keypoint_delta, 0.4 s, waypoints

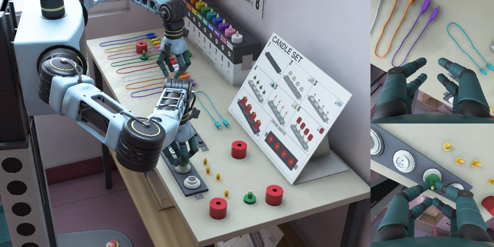R -18 957 1244, 0 100 1, 80 0 -60, 7, tips 19 -10 131, 19 12 130, -19 6 128, -19 -6 128. L -37 904 1654, 0 100 0, 87 0 -49, 21, tips 19 19 131, 19 -19 131, -19 -19 131, -19 18 131. Base. Camera 1015, 0 56 83, 100 0 0

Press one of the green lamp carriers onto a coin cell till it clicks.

R499513501505500497494500505t500509496i500485493m500492497r500508496 L500500501504501497496501501t500500500i500500500m500500500r500500500 B500500500
